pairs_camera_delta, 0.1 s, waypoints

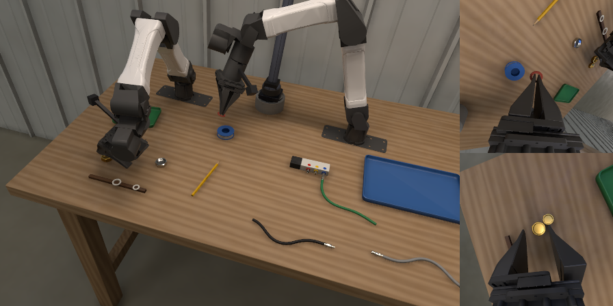R -349 -20 1029, -50 45 74, 42 -62 66, 44. L -20 -121 1066, -38 81 46, -90 -21 -38, 4. Camera 1541, 3 -74 -67

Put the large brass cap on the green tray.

R: position x=+4 y=+15 z=+13 rotation rx=-0.2 ry=+0.4 rz=+0.2 grip=-3 | L: position x=+0 y=+0 z=+0 rotation rx=+0.3 ry=-0.1 rz=-0.3 grip=+2
